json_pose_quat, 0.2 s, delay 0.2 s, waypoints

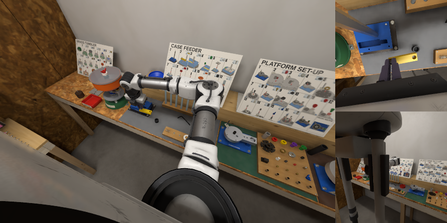R 651 374 113, 17 1 -98, 3 -100 0, 6. Base. Camera 242 28 674, 60 24 -77, 37 -93 0
{"arm": {"position": [0.651, 0.374, 0.113], "rotation": [0.002, -0.996, -0.017, -0.087], "gripper": 0.006}, "base": [0.000, 0.000, 0.000]}

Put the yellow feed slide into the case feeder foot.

{"arm": {"rotation": [0.003, -0.996, -0.021, -0.088], "gripper": 0.005}, "base": [-0.030, 0.069, -0.025]}
